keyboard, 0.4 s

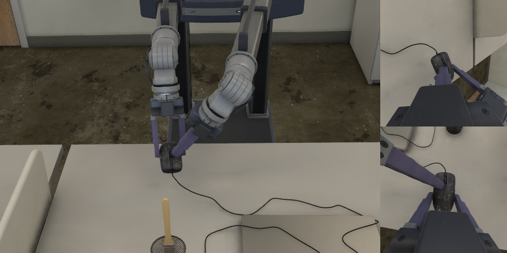R -79 855 1055, 3 91 -41, -100 -1 -9, 54. L -58 832 1026, -58 81 9, -80 -58 13, 0. Camera 951, -2 59 80, 100 3 0

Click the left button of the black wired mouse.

R> x12 L> d1 r12 s8 i1 j4
